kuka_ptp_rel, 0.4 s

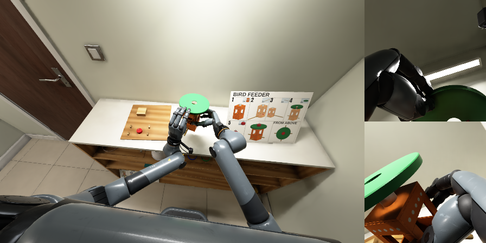R joints -5 13 -29 114 10 -31 76, 554 -18 194, 31 87 -37, 94 -34 1, 65, tips 17 5 124, 27 87 125, 6 87 124, -16 83 121. L joints 9 20 -51 87 29 82 -30, 500 35 286, 81 -31 50, 49 -13 -86, 0, tips 17 -39 123, 24 -54 124, 6 -55 125, -13 -50 121. Torso joints 783. Head 7 52. Camera 125 9 692, 62 8 -78, 12 -99 0

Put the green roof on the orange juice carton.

R: GRIP(51.1)
L: PTP_REL {A1 2.76, A2 -2.21, A3 -1.03, A4 -8.48, A5 -1.26, A6 7.90, A7 1.48}
